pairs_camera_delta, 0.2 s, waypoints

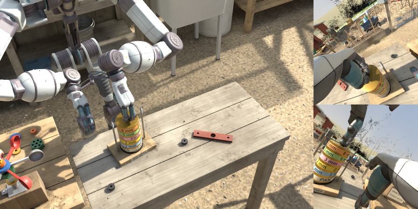R -315 95 1557, 25 95 15, 24 9 -97, 119, tips 21 -14 151, 33 130 154, 9 130 155. L -137 48 1490, 5 71 70, -55 -57 61, 8, tips 22 -45 152, 34 -73 153, 9 -74 153. Base. Camera 2088, -5 -70 -71

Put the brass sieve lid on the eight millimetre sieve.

R: position x=+0 y=+0 z=+0 thumb thumb_x=+0 thumb_y=+0 thumb_z=+1 index index_x=+1 index_y=+0 index_z=+0 middle middle_x=+0 middle_y=+0 middle_z=+0 | L: position x=+0 y=+2 z=+2 rotation rx=+0.1 ry=-0.1 rz=+0.1 grip=-8 thumb thumb_x=+3 thumb_y=-25 thumb_z=-10 index index_x=-4 index_y=+13 index_z=-5 middle middle_x=-1 middle_y=+14 middle_z=-7 | base forward=+0 left=+0 turn_left=+0.0
